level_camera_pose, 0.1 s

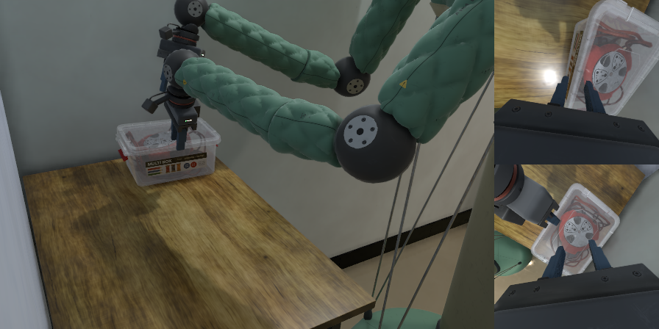R -184 343 1142, -22 94 -26, -95 -15 28, 45. L -162 447 1046, -14 95 28, -42 -31 85, 31. Camera 1326, 1 44 90, 100 -3 0
R454586535478594474405485528045 L460612512486595528458469585031

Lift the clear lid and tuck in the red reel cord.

L460612511487595528458469586000
